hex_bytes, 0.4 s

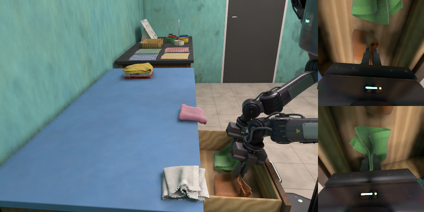R 300 610 865, -25 97 3, -96 -25 12, 11. L 277 608 708, -25 97 3, 96 25 -12, 9. Base. Camera 1285, -2 41 91, 100 4 0

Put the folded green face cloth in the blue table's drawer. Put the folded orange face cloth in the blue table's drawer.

8007ED84F88B7F4800F267EC81784E78B801801F68800800800
